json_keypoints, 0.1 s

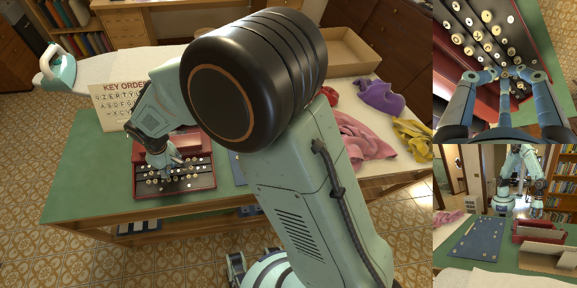R 375 324 904, 7 -1 -100, -41 91 -4, 13, tips 0 -14 147, 14 7 147, -12 7 146. Base. Head -8 56. Camera 43 200 1515, 55 -8 -83, -14 -99 0
{"arm": {"points": [366.7, 324.7, 1023.9, 382.2, 308.8, 904.8, 368.6, 339.2, 903.6], "thumb": [0.0, -14.2, 146.7], "index": [13.9, 7.2, 146.7], "middle": [-12.3, 7.1, 146.4]}, "base": [0.0, 0.0, 0.000], "head": [-0.138, 0.980]}

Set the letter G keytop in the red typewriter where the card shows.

{"arm": {"points": [370.2, 322.3, 1014.0, 380.8, 312.6, 894.5, 372.9, 330.9, 894.0], "thumb": [0.0, -13.0, 146.4], "index": [11.5, 5.1, 145.6], "middle": [-10.9, 5.8, 145.5]}, "base": [0.2, 0.1, 0.000], "head": [-0.138, 0.978]}
